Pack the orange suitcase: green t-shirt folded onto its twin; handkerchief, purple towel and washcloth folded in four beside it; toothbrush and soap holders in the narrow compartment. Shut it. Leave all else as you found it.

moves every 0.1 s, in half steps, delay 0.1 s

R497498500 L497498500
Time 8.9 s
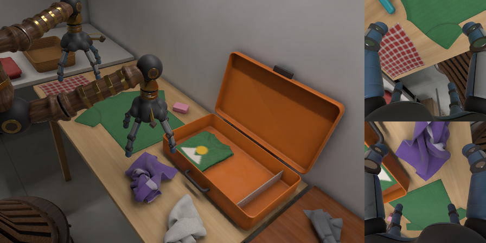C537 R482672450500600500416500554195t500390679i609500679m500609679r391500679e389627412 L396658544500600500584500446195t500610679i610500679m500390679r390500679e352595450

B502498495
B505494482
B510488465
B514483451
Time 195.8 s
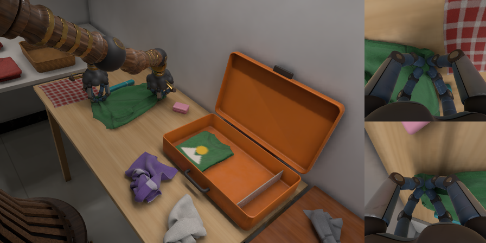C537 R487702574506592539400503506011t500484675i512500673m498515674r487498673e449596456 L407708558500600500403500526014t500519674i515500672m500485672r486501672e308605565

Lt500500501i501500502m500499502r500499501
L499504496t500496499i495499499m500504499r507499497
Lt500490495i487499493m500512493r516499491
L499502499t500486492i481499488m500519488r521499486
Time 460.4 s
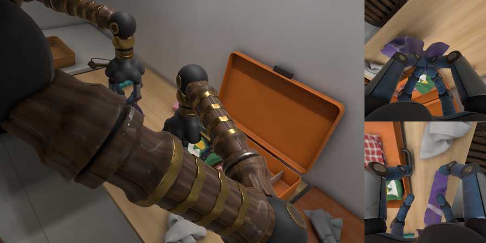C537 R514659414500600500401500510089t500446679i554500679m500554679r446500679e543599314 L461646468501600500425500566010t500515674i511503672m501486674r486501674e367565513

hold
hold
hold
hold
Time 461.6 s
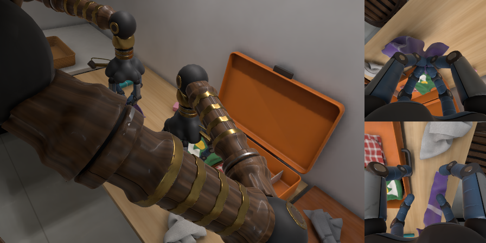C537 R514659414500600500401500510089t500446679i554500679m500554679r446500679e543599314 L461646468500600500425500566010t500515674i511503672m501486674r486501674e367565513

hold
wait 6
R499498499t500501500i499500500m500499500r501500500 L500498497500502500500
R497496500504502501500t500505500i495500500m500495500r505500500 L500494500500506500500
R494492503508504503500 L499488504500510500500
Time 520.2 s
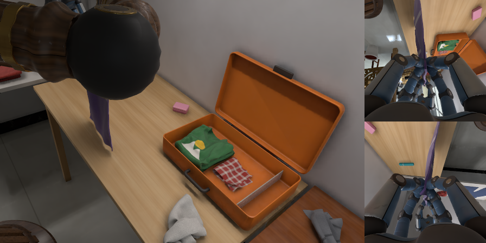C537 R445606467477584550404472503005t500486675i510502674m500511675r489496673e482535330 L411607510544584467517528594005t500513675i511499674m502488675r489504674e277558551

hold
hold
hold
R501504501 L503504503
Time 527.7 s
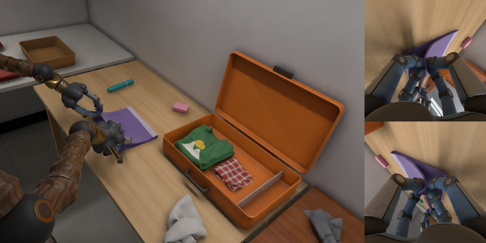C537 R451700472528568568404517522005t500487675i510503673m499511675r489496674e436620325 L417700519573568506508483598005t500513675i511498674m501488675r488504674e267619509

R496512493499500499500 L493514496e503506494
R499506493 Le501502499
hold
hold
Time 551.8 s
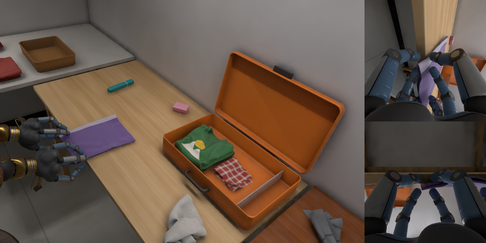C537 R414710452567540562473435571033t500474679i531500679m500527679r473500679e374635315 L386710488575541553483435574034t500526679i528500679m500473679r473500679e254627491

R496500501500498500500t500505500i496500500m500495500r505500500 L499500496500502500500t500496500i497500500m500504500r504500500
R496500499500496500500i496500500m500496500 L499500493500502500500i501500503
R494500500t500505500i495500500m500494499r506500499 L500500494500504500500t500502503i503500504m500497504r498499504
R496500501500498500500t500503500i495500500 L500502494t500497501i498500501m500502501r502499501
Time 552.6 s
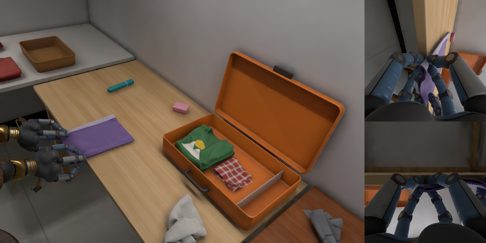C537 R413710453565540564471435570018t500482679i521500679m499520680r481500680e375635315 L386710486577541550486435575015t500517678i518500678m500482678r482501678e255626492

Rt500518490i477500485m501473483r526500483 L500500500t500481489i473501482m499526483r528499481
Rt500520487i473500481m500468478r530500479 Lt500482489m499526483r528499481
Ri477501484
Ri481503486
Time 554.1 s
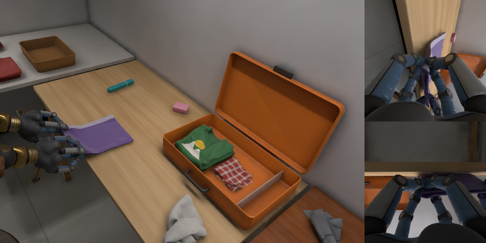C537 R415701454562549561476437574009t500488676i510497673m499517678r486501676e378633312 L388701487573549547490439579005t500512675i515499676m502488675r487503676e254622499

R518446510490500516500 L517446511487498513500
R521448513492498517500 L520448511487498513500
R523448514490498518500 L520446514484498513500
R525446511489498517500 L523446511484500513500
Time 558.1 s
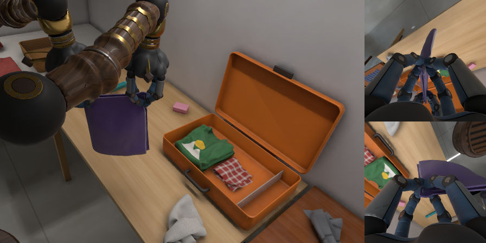C537 R479620432491600500420493559008t500487677i510497673m497515677r486500676e446562336 L438620426517599504420511559004t500511675i515500677m505487676r488501675e348581485

R511492475499482499500 L517494449499484499500
R507496479499486499500 L513496456499486499500e524488465
R504498484499490499500 L507498467500488497500e518488473
R504496490500492497500 L506498477500492497500
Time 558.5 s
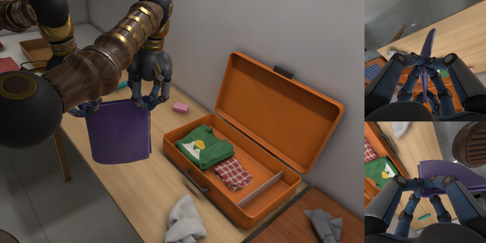C537 R483619426493600498412495547008t500487677i510497673m497514677r486500676e446560332 L442619414516599505413512548004t500511675i515500677m505487676r488501675e354578475

R501496496 L500500489
L496500496
R496498501500500500500 L496500501500500500500
L496498501
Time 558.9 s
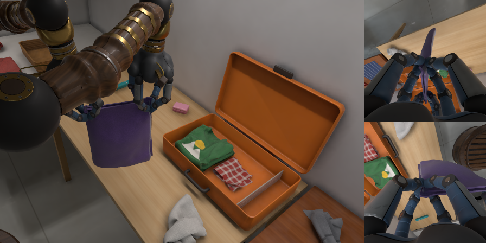C537 R484619424494600498410495544008t500487677i510497673m497514677r486500676e446559331 L444619411517598506411512545004t500511675i515500677m505487676r488501675e356577473

hold
hold
hold
hold
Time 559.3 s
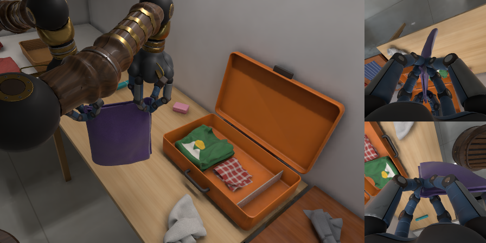C537 R484619424494600498410495544008t500487677i510497673m497514677r486500676e446559330 L444619411516599506411512544004t500511675i515500677m505487676r488501675e356577472

hold
hold
L496500501
hold
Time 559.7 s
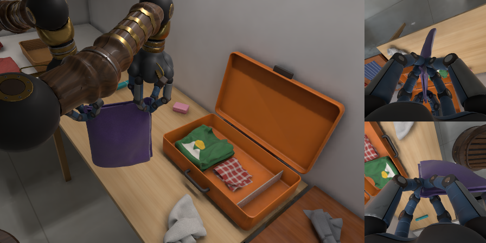C537 R484619424494600498410495544008t500487677i510497673m497514677r486500676e446559330 L444619411516599506411512544004t500511675i515500677m505487676r488501675e356577472

hold
hold
hold
hold
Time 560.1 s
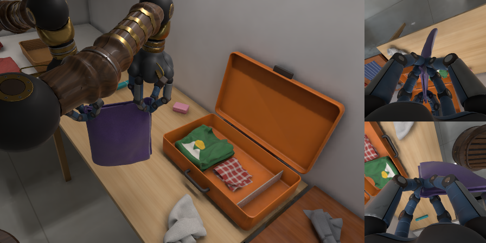C537 R484619424494600498410495544008t500487677i510497673m497514677r486500676e446559330 L444619411516599506411512544004t500511675i515500677m505487676r488501675e356577472

hold
hold
hold
hold
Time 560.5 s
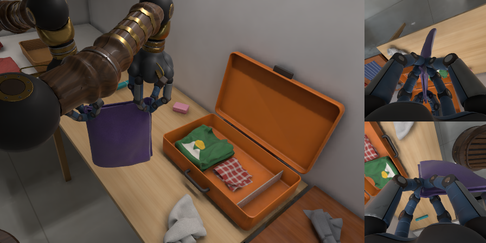C537 R484619424494600498410495544008t500487677i510497673m497514677r486500676e446559330 L444619411516599506411512544004t500511675i515500677m505487676r488501675e356577472

B502496502
B505489505
B508483507
B511478509
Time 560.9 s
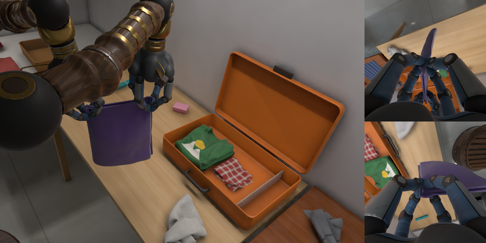C537 R485619425494600498410495543008t500487677i510497673m497514677r486500676e448559331 L445618411516598506411512544004t500511675i515500677m506487676r488501675e357577472

B514473512
B517467515
B519463517
B521459518
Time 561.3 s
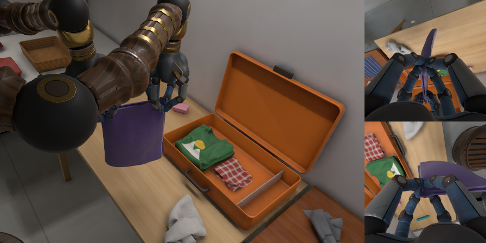C537 R496619427494600498409495540008t500487677i510497673m497514677r486500676e462560331 L456619411516598507409512541004t500511675i515500677m506487676r488501675e366577469

B523456519
B525452521
B526450523
B527448524
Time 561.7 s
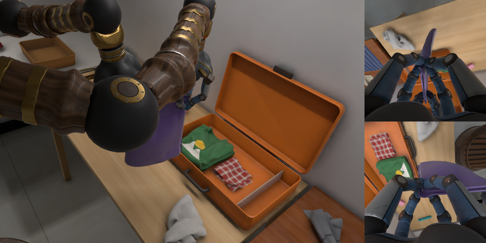C537 R512619431494600497406495535008t500487677i510497673m497514676r486499676e485559334 L474619413516598508407512535004t500511675i515500677m506488675r488501675e380577465

B528447523
B528446524
B528447524
B528447523
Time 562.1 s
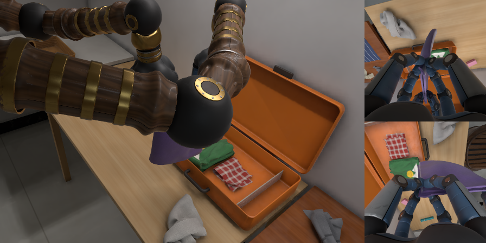C537 R532619438494600497404495528008t500487677i510497673m497514676r486499676e512559339 L495619417515599509405512528003t500511675i515500677m506488675r488501675e398577462

B527449522
B525451522
B524454521
B522457520
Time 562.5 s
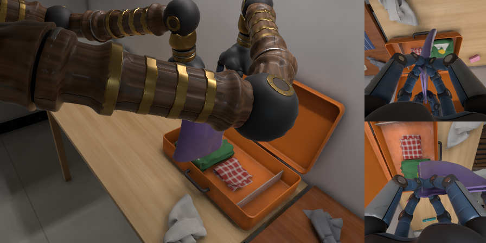C537 R551619445494600496402495521008t500487677i510497673m497514676r486499676e538559345 L516619422514599510403512521003t500511675i515500677m506488675r488501675e415577460

B520461518
B518465515
B516470513
B513475511
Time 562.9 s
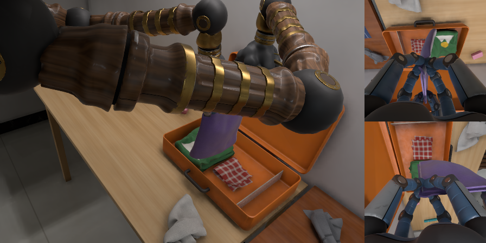C537 R565619452494600496401495515008t500487677i510497673m496514676r486499676e557559351 L531619427514599510402512516003t500511675i515500677m506488675r488501675e428577460

B510481509
B506486506
B503492503
hold
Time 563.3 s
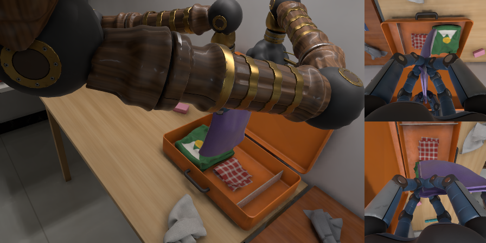C537 R572619456494600496401495512008t500487677i510497673m496514676r486499676e567559355 L539619430513599511402512513003t500511675i515500677m506488675r488500675e435577460

hold
hold
hold
hold
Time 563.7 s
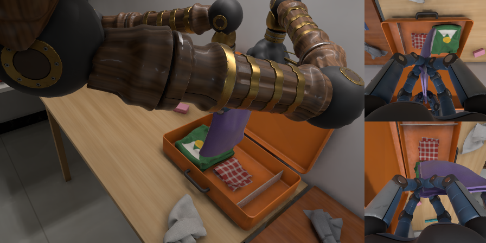C537 R572619456495600496401495512008t500487677i510497673m496514676r486499676e568559355 L539619430513598511402512513003t500511675i515500677m506488675r488500675e436577460

hold
hold
hold
hold
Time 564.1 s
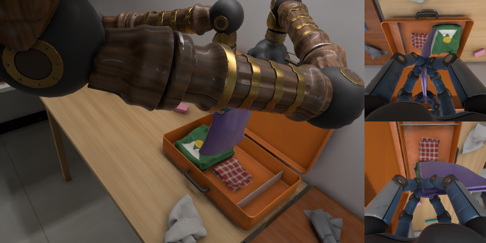C537 R573619456495600496401495512008t500487677i510497673m496514676r486499676e568559355 L539619430513599511402512513003t500511675i515500677m506488675r488500675e436577459

hold
R497498500 L497498500
hold
hold
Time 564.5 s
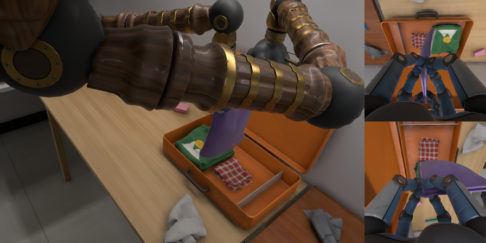C537 R572619456495600496401495512008t500487677i510497673m496514676r486499676e568559355 L539619430513599511402512513003t500511675i515500677m506488675r488500675e436577459

hold
hold
hold
hold
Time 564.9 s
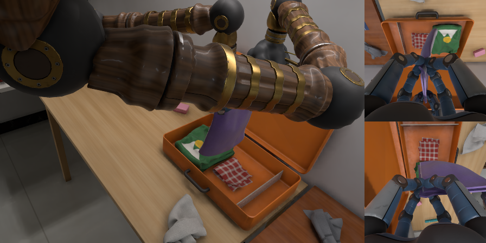C537 R573619456495600496401495512008t500487677i510497673m496514676r486499676e568559355 L539619430513599511402512513003t500511675i515500677m506488675r488501675e436577459

hold
hold
hold
hold
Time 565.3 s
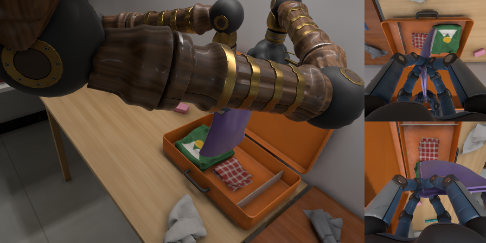C537 R573619456495600496401495512008t500487677i510497673m496514676r486499676e568559355 L539619430513599511402512513003t500511675i515500677m506488675r488500675e436577459

hold
hold
hold
hold
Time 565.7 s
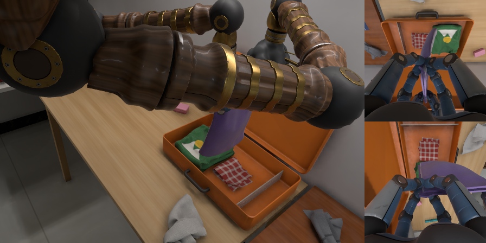C537 R573619456495600496401495512008t500487677i510497673m496514676r486499676e568559355 L539619430513599511402512513003t500511675i515500677m506488675r488501675e436577459

hold
hold
L494500500
R494506500e497510508 L494508500e501510499
R494524500e497526508 L496524499e501524499
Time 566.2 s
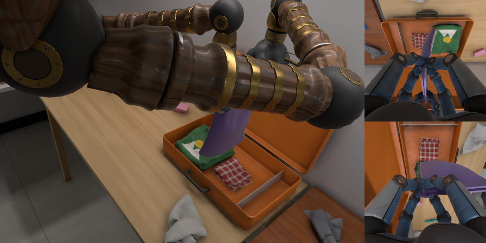C537 R573619456495600496401495512008t500487677i510497673m496514676r486499676e568559355 L539619430513598511402512513003t500511675i515500677m506488675r488500675e436577459

R497540500e497540508 L496540499e501536499
R499546501e497546508 L496550501e500544497
R497544500e497544508 L496546501e500544497
R494538500e497540508 L496540499e501540499
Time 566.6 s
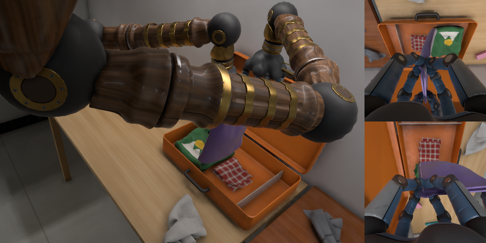C537 R573629456495600496401495512008t500487677i510497673m496514676r486499676e567567355 L539629430513599511402512513003t500511675i515500677m506488675r488501675e436585459

R494532500e497538508 L494534497e503536500
R497520500e499530510 L494522500e504528501
R497506500
hold
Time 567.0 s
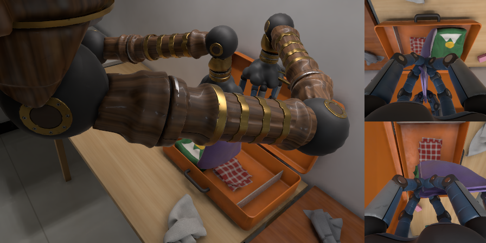C537 R573636456495600496401495512008t500487677i510497673m496514676r486499676e568576355 L539635430513598511402512513003t500511675i515500677m506488675r488501675e436593459

hold
hold
hold
hold
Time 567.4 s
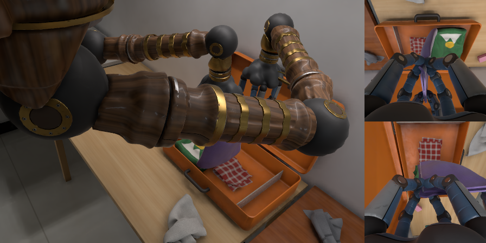C537 R572635456495600496401495512008t500487677i510497673m496514676r486499676e568576355 L539635430513598511402512513003t500511675i515500677m506488675r488501675e436593460

hold
hold
hold
hold
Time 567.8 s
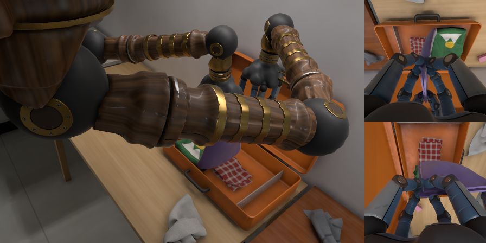C537 R572636456495600496401495512008t500487677i510497673m496514676r486499676e568576355 L539635430513598511402512513003t500511675i515500677m506488675r488501675e436593459

hold
R504498501 L503498500
R510498504500498500500 L510500501500498500500
R514500506 L514502503
R518502507 L518502504500498500500
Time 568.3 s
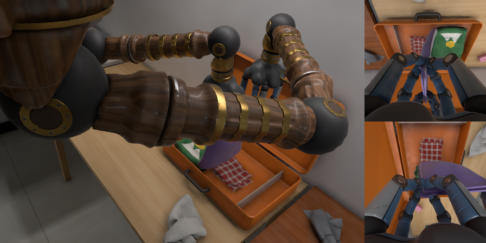C537 R574636457494600496401495512008t500487677i510497673m496514676r486499676e568575356 L541635431513599511401512512003t500511675i515500677m506488675r488501675e437593459

R518504507500498500500 L520504503
R517508506 L517510503
R514514503 L511516500500498497500
R508520500500500497500 L507522499
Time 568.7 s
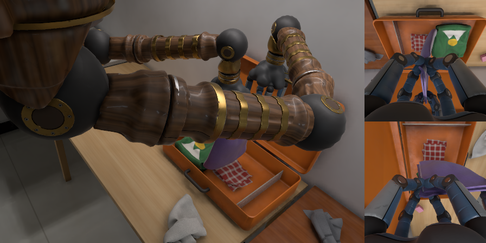C537 R579638458494600496401494511008t500487677i510497673m496514676r486499676e567575358 L546638432513599511401512512003t500511675i515500677m506488675r488500675e440591456

R506528500499500496500 L504530499497500497500
R503532500496500496500 L503534497496500496500
R503532497496500496500 L501534496
R503530494496500496500 L501532493497500497500
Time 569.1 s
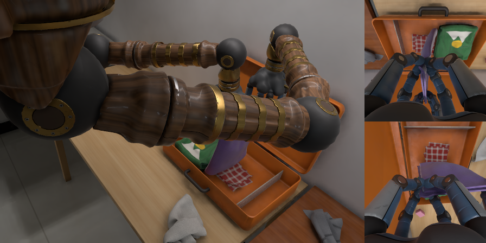C537 R581645458496600494401497511008t500487677i510497673m496514676r486499676e566577359 L548645432515599509402514511003t500511675i515500677m506488675r488500675e439594455

R506526489 L503528486496502496500
R510524487497500497500e499502504 L507524482497502494500
R513522484496500496500 L508524480496500496500
R513520482496498496500 L510524479496500496500
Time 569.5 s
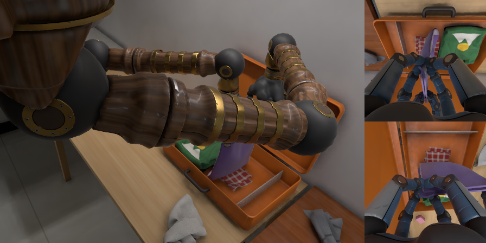C537 R583651455498600491401499511008t500487677i510497673m496514676r486499676e566579359 L550651429517598506402516511003t500510675i515500677m506488675r488500675e438598453

R513520482496498496500 L510524479496500496500e507504487
R514520480496500496500 L511524477496500496500
R516520482496500496500 L510522479496500496500
R514522483496500496500 L510524479496500496500i472500481
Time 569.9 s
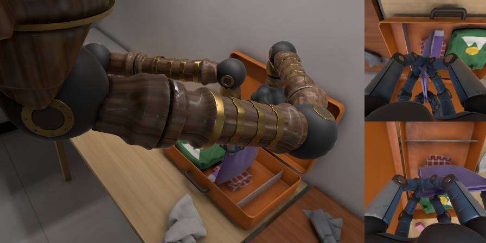C537 R586657451501599487401502510008t500487677i510497673m496514676r486499676e566581357 L553657425519598503402519511003t500510675i515500677m506487676r488500675e439600451

R511522483 L510524479496502496500
R513520482497500497500 L508524480496502496500
R513520482496500496500 L508524480496500496500
R511522483496500496500 L510522479496500496500
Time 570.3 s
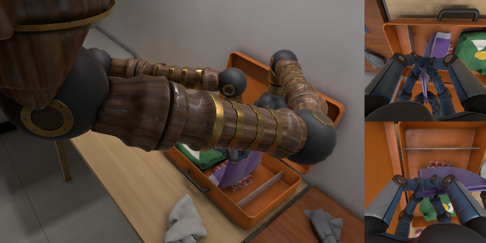C537 R590662447503599485401504510008t500487677i510497673m496514676r486499676e565583356 L557662421522598500403522511003t500510675i515500677m506487676r488500675e440602447

R513522484496500496500 L510522479497500494500
R514520483496500496500 L508522480497500494500
R511518483 L508522480
R510516484499500496500 L507520482497502497500
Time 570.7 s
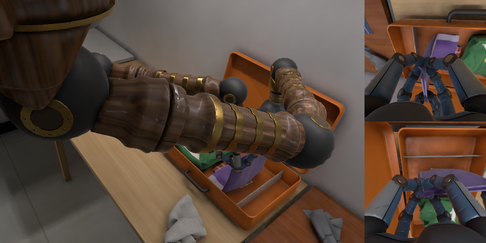C537 R593668443505598482401507510007t500487677i510497673m497514676r486499676e565585355 L560668417525597498404525510003t500510675i515500677m506487676r488500675e441604444

R508514486497500497500 L507518482496502496500
R507512490497500497500 L503514486
R506508492 L501510490
R504504493499498499500 L501506490499500499500
